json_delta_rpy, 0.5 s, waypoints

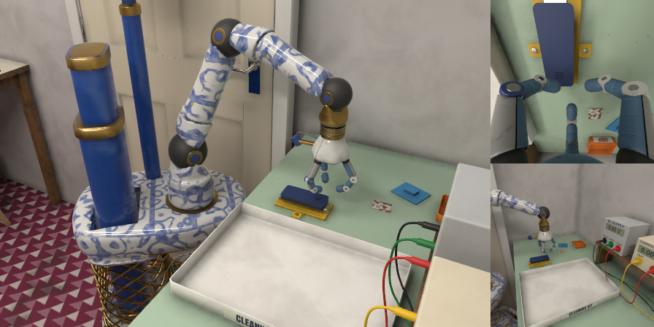R 399 -236 61, 1 -2 -100, 92 39 0, 41, tips 0 -28 134, 25 14 135, -26 14 134. Base. Camera 53 -1119 698, 13 84 -52, 99 -16 -1

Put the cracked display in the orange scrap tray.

{"arm": {"position": {"x": 164.5, "y": -42.1, "z": -18.8}, "rotation": {"roll": -2.0, "pitch": -3.1, "yaw": 0.0}, "grip": 0.26, "thumb": {"thumb_x": 0.0, "thumb_y": 1.4, "thumb_z": -1.4}, "index": {"index_x": -2.5, "index_y": -0.9, "index_z": -1.7}, "middle": {"middle_x": 2.3, "middle_y": -0.8, "middle_z": -1.1}}, "base": {"forward": -0.1, "left": 0.0, "turn_left": 0.0}}
